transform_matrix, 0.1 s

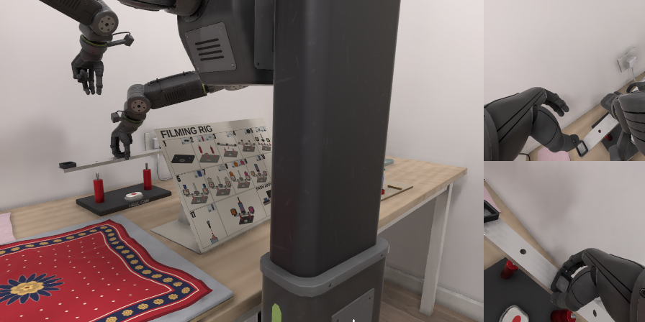R 621 90 149, 0 -2 -100, 97 24 -1, 32, tips 12 17 104, 20 62 105, 5 62 105, -8 36 47, -18 36 43. L 571 168 350, 0 -1 -100, -99 -17 0, 40, tips 12 -13 104, 20 -66 105, 5 -66 105, -8 -34 55, -18 -33 50. Base. Camera -399 405 356, 77 -60 -22, -61 -79 1
right matrix: -0.239 0.971 -0.002 0.621 0.971 0.238 -0.024 0.090 -0.023 -0.008 -1.000 0.149; gripper: 0.032; thumb: 0.012 0.017 0.104; index: 0.020 0.062 0.105; middle: 0.005 0.062 0.105; ring: -0.008 0.036 0.047; little: -0.018 0.036 0.043
left matrix: 0.171 -0.985 0.004 0.571 -0.985 -0.171 -0.008 0.168 0.008 -0.002 -1.000 0.350; gripper: 0.040; thumb: 0.012 -0.013 0.104; index: 0.020 -0.066 0.105; middle: 0.005 -0.066 0.105; ring: -0.008 -0.034 0.055; little: -0.018 -0.033 0.050
base: 0.000 0.000 0.000

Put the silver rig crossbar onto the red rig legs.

right matrix: -0.213 0.977 -0.011 0.621 0.977 0.213 -0.019 0.091 -0.017 -0.015 -1.000 0.141; gripper: 0.018; thumb: 0.016 0.046 0.094; index: 0.019 0.048 0.102; middle: 0.005 0.049 0.100; ring: -0.008 0.035 0.048
left matrix: 0.171 -0.985 0.004 0.570 -0.985 -0.171 -0.006 0.168 0.007 -0.003 -1.000 0.350; index: 0.019 -0.065 0.105; little: -0.018 -0.033 0.049
